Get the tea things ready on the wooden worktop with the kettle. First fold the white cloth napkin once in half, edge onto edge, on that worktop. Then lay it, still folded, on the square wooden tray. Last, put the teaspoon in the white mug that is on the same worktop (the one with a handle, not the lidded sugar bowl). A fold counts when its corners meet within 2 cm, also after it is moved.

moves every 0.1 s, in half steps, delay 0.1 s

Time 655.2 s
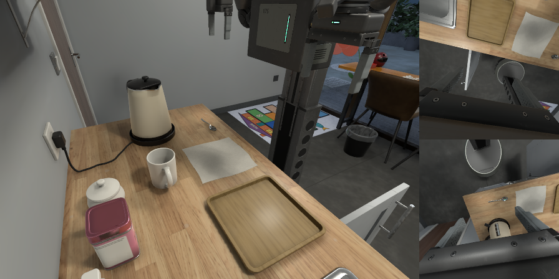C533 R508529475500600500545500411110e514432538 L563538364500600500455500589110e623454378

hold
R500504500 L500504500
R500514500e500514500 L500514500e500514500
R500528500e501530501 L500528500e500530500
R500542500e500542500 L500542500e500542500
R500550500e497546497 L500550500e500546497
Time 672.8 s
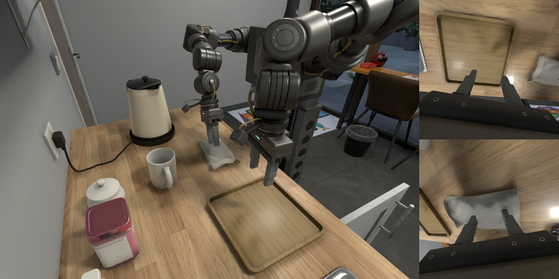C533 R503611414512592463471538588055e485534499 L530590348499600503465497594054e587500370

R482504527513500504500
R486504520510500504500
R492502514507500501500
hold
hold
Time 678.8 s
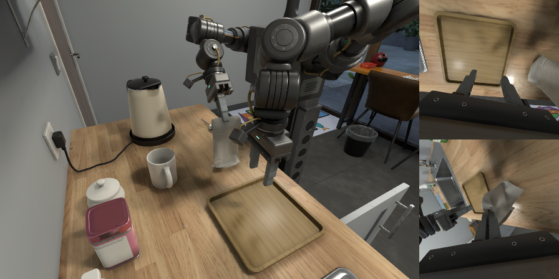C533 R512576390522573435477569569004e489526497 L530590348499600503465497594054e587500370

R522480449487500496500
R516484463490500496500
R508490480
hold
hold
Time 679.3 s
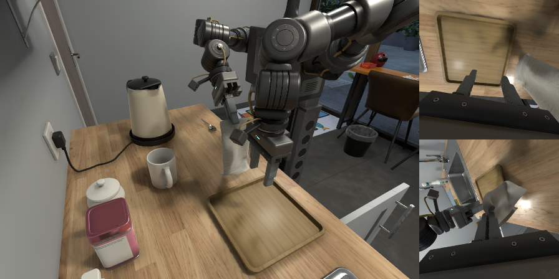C533 R517571378524566428479576562004e496528491 L530590348499600503465497594054e587500370

hold
hold
hold
hold
hold
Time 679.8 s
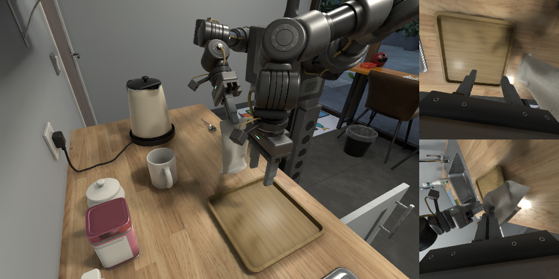C533 R517571378524565428479576562004e496528491 L530590348499600503465497594054e587500370

hold
hold
hold
hold
hold
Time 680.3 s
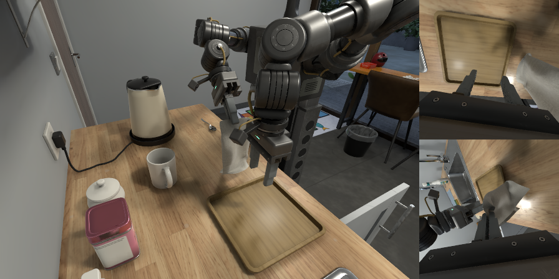C533 R517571378524565428479576562004e496528491 L530590348499600503465497594054e587500370

hold
hold
hold
hold
hold
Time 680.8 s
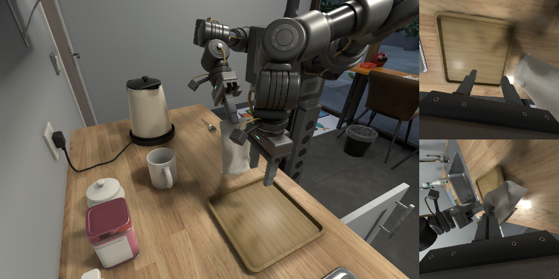C533 R517571378524565428479576562004e496528491 L530590348499600503465497594054e587500370

hold
R510502501497510500500
R521506501494520500500
R531508502493532499500e493506504
R538506504490538499500
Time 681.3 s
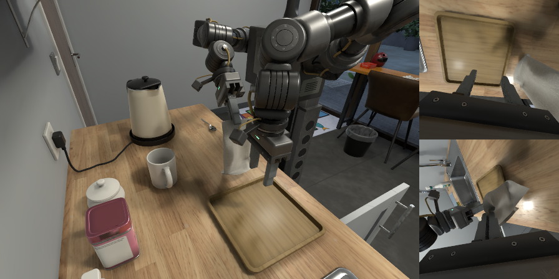C533 R519572378519564426483577562004e495529491 L530590348499600503465497594054e587500370

R537506505490540499500
R528510508490536499500
R507518518496522499500
R485524530503508500500
R468522539508498500500
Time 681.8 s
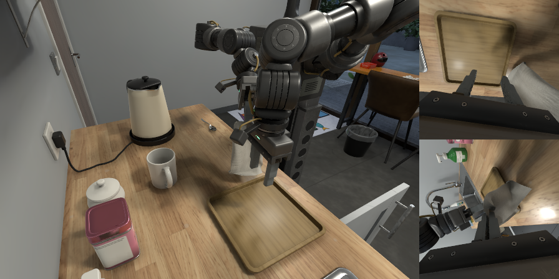C533 R526575380496558419503581558004e496531490 L531590348499600503465497594054e587500370

R462516544510494498500
R460512544511492500500
R461510543514490500500
R462514544517486500500
R464520546518484501500e474486530
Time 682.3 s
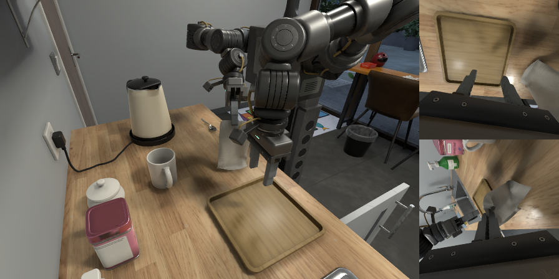C533 R517579391499566425500575566004e487532498 L530590349499600503465497594054e587500370

R464528546523478502500
R465532547527474504500
R464538549530472504500
R468542547530474507500
R470546546528476508500
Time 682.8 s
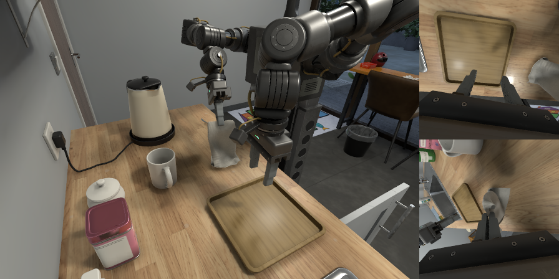C533 R507587404512580442483559579004e482529503 L530590349499600503465497594054e587500370

R472548546530476509500
R477548544530478509500
R478546543528480511500
R478540540526482511500
R477532539523486511500
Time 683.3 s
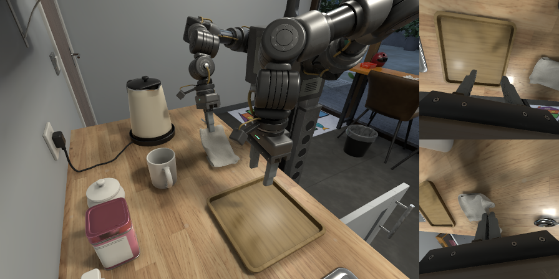C533 R500600416514594468462535585003e486527500 L530590348499600503465497594054e587500370

R481524534520490511500
R485518527516492510500
R493510516
hold
hold
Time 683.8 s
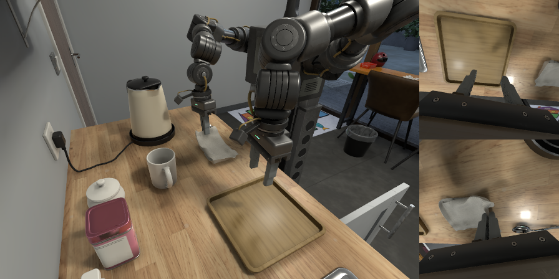C533 R496606423509598484451518585003e491526496 L530590348499600503465497594054e587500370

hold
L490504519501498501500
L478512537504498501494
L466520559506498503500
L452524576509498506488
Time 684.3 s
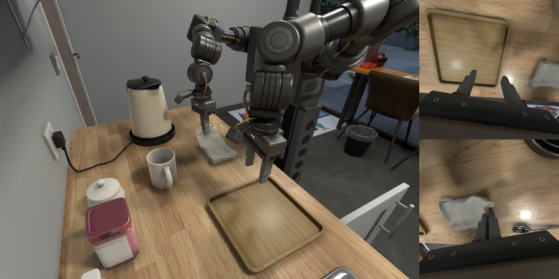C533 R496606423509598484452519586003e491526496 L527592354499600505464495593054e586501370

L445528589511498505500
L445530591513498504494
L443532593511498505500
L446532587510498504496
L454534576510498504500
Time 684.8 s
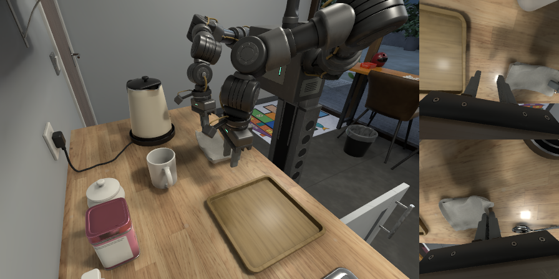C533 R496606423509598484452519586003e491526496 L513600377494599514463485592032e577505371

L463536561507498504500
L475532543506498503500
L485526527
L492514511501500501500
L499504504501500501497
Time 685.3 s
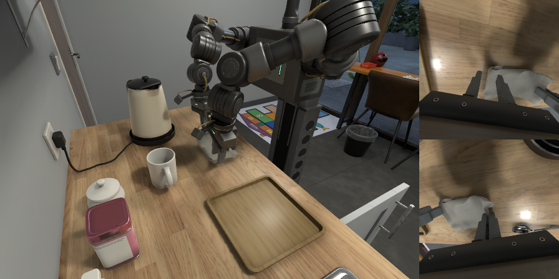C533 R496606423509598484452519586003e491526496 L505608389492598519462480590032e568511372

hold
hold
hold
hold
hold
L499508499500502500497
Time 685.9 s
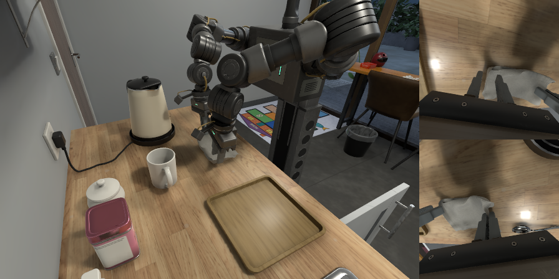C533 R496606423509598484452519586003e491526496 L505609390492598519462479590029e568512372

L500516497499502499493
L500520497
L500520500
L500514500
L500506500
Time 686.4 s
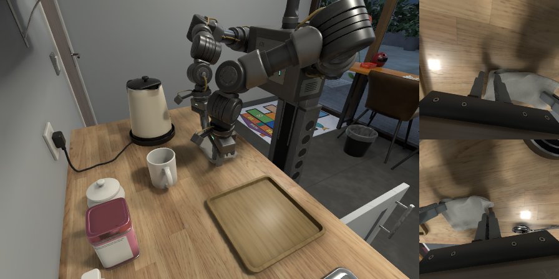C533 R496606423509598484452519586003e491526496 L505613389493598519462480590022e567514372

hold
L501500501500500500497
L500500500500500500478
L500500500
hold
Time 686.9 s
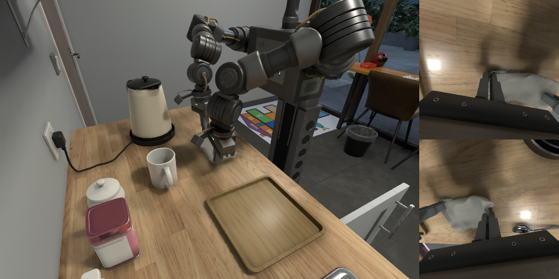C533 R496606423509598484452519586003e491526496 L505613389493598519462480590002e566514372

hold
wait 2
R503496500 L503494500503500503500
R507492498497500497500 L508488497509500506500
R515486496493498496500 L514478494516500507500
R520480494489498495500 L521470493520500508500
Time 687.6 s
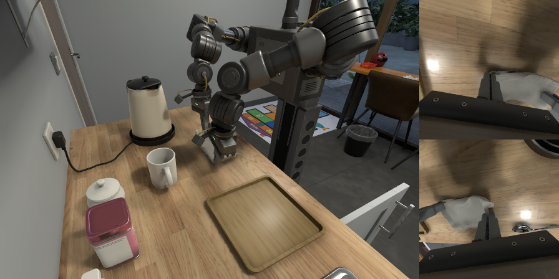C533 R496605423510598483452520585003e490526496 L506612389491597521463477590002e569514370

R524474493486500492500 L525462491526500511500
R527470493484500490500 L530458490530500512500
R531468491483500489500 L531454488531500514500
R531468491483500489500 L532452487534500514500
R531468491483500489500 L531454488534500514500e568512482
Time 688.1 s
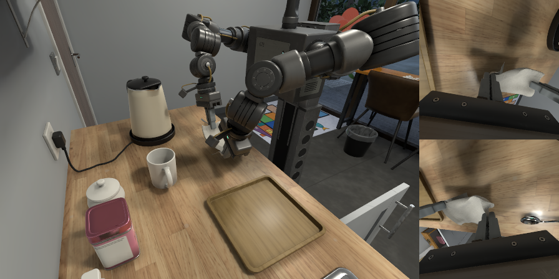C533 R503598421517594470453534582003e484525503 L513602386481588543466453581002e587517363

R528470491483500489500 L528456488531500514500
R524474493484500490500 L527460490527500512500
R520478494487500493500 L522466491524502510500
R517482494490498496500 L517476494517502505500
R511490497493500496500 L510486496510500504500
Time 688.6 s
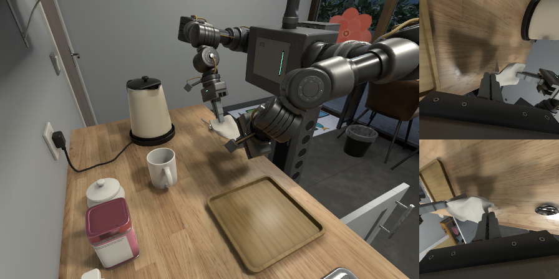C533 R510591419524587457457549576003e478527509 L520591383472571565473429566002e602521359

L503492500506500503500
R501498501
hold
L500500500
hold
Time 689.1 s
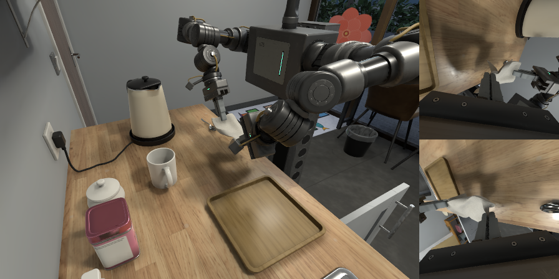C533 R511589418526585455458552574003e477528510 L521589382471567569475426562002e604522358

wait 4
L500500500500498500500
L501500499500494500500
L501500496500492500500
L503500494500490500500
L503498494500490500500
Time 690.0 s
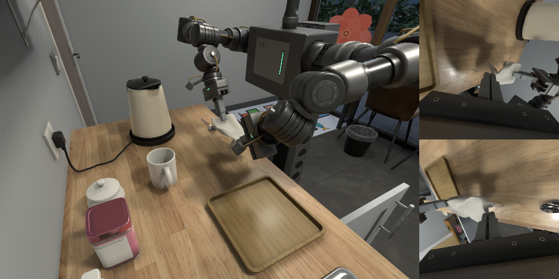C533 R511589418526585455458552574003e477528510 L521589382468567567472426561002e606523358

L501498496500490500500
L501500496500492500500
L501500496501494501500
L501500496500494500500
L501500496500494500500
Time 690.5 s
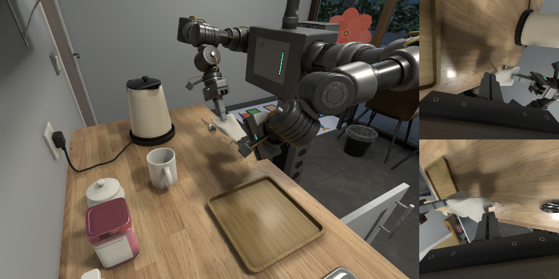C533 R511589418526585455458552574003e477528510 L522589380463567565468425558002e610524358

hold
L503500497
L501500496
L501500496
L501500496
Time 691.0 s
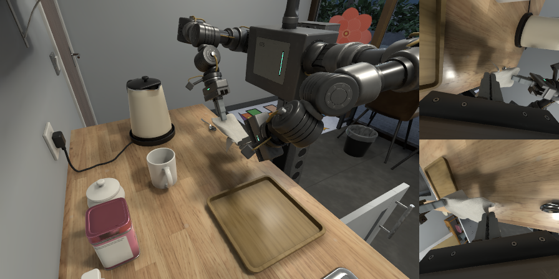C533 R511589418526585455458552574003e477528510 L522589379462567564467426558002e612525357

L501500496
hold
L501500499
hold
L500498500
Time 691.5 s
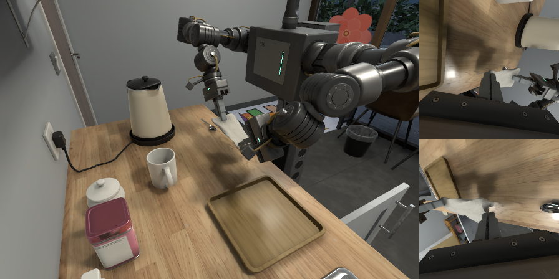C533 R511589418526585455458552574003e477528510 L523589378462567564467426558002e611525357

hold
hold
hold
hold
hold
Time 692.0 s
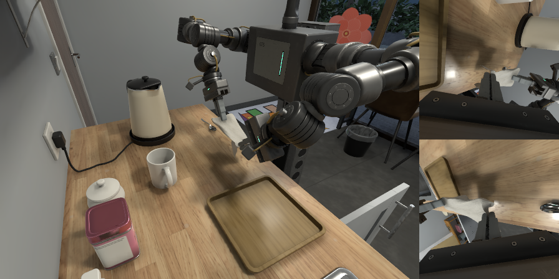C533 R511589418526585455458552574003e477528510 L523589378462567564467426558002e611525357

hold
hold
hold
hold
hold
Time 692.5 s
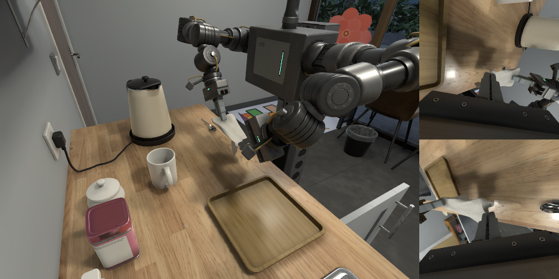C533 R511589418526585455458552574003e477528510 L523589378462567564467426558002e611525357

hold
R503502500500496500500 L510502504501498499500
R508504500500494500500 L521504507501496499500
R514506500499492499500 L533508509500494500500
R517510500499490499500 L537512511500494500500
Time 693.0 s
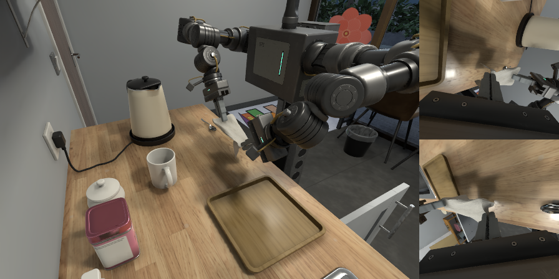C533 R512590418527585455456552573003e478528509 L525590379461567564465425557002e614526357

R513516501500490500500 L534520511500494500500
R507520501501492501500 L524526510
R499522501503498503500e506502491 L507530504499500499500
R492524503504502504500e506496494 L487532499497502497500
R482524502507504504500e508496491 L470528496496504496500
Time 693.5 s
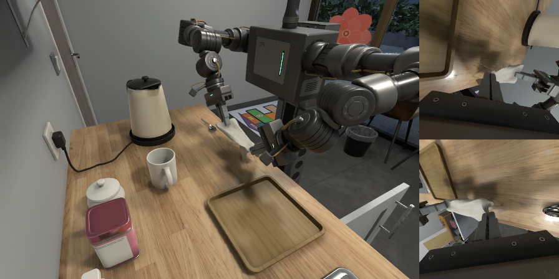C533 R514595418529586458451551571003e478530508 L531596381459567562463426556002e622530357

R473522502509506506500e511500486 L460524495496504496500e438476501
R469518500510506507500 L452518495494506497500e431474502
R467516502511506508500 L450514497494506497500
R466516503513508510500 L452514498494508497500
R467516502514508508500 L455516498494508497500
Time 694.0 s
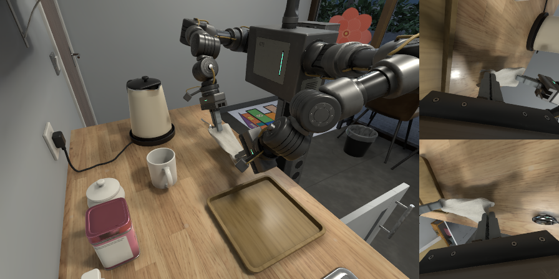C533 R507600418522591465452541578003e481529504 L520602380465571561464430561002e606526357

R472516503513508507500 L458520501494508497500
R476516505511508505500 L462524502494506497500
R479514505510506507500 L467526502494504497500
R483512506509504506500 L473524502496504499500
R490508504507504504500 L482518502496502499500
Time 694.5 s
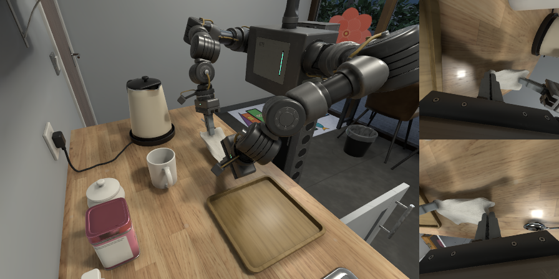C533 R500604419514596474456530585003e487528499 L509608380471575559466434567002e590525360

R493504502 L487514502496500499500
R496502501501500501500 L494506500497500500500
hold
hold
L501500501
L501500501500500500512
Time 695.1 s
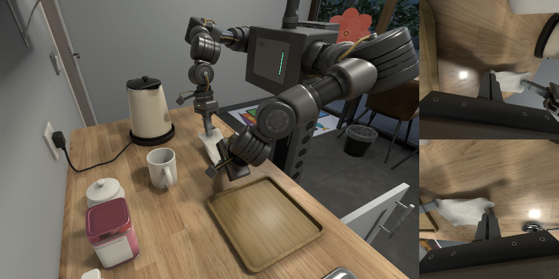C533 R499605420512596476456527586003e488528498 L507610380472577558466436569002e585526360

hold
hold
hold
L501498499500500500503
L508492489
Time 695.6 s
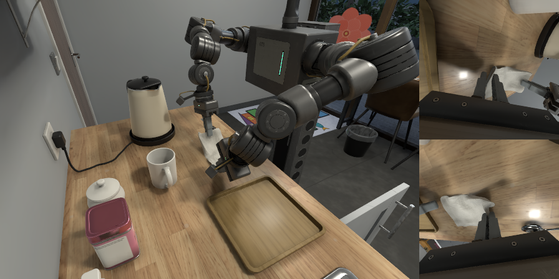C533 R499605420512596476456527586003e488528498 L507610380472577558466436569017e585526360

L515486479499500499512
L524482478493500496500
L527478487483500492519
L530478501474500486500
L528480511470498485513
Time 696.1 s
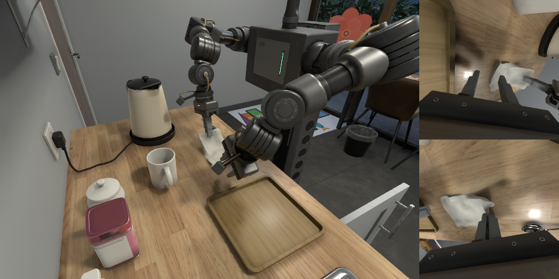C533 R499605420512596476456527586003e488528498 L513606376475582551464443574048e588521361

L523486511474498486500
L517490505481500490500
L510494501
L503498500
hold
